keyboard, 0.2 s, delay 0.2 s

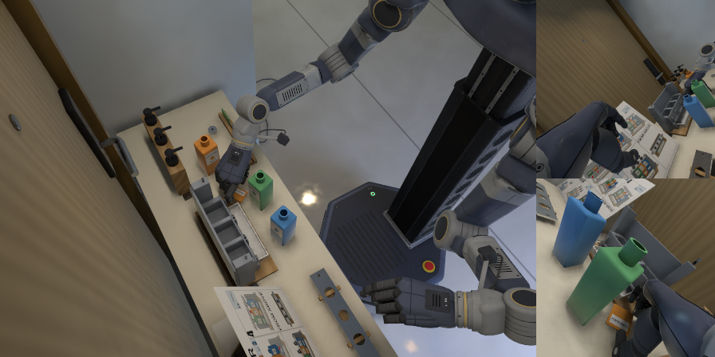R -97 1036 551, -8 98 -18, -41 -19 -89, 32, tips 15 14 108, 15 79 109, 6 44 74, -10 40 66, -22 39 59. L 195 803 201, -56 82 11, 80 57 -15, 26, tips 15 -19 124, 15 -75 125, 6 -43 74, -10 -41 66, -21 -39 60. Base. Camera 1058, -1 87 50, 100 1 0

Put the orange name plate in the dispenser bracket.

R> f5 s1 i1 x1
